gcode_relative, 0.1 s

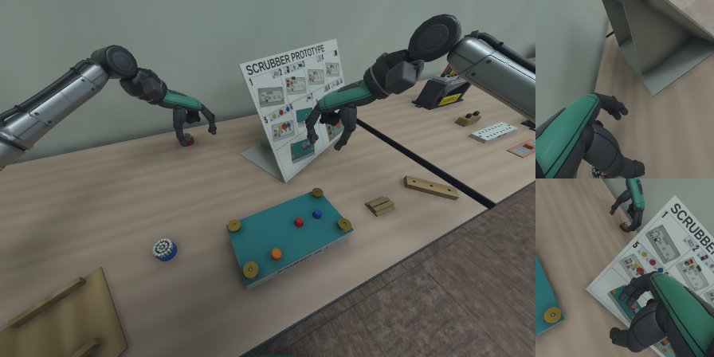R 598 -137 130, 0 0 -100, 55 83 0, 42, tips 15 18 125, 24 75 126, 6 75 125, -10 40 66, -22 39 59. L 693 202 84, -1 0 -100, -71 70 0, 77, tips 15 -1 125, 24 -92 125, 7 -92 126, -10 -40 66, -21 -39 59. Base. Head 0 26. Camera 244 0 370, 69 0 -72, 0 -100 0

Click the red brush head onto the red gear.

T2 G91 G1 X17.3 Y18.4 Z-0.7 A0.0 B-0.1 C7.2 S76.6
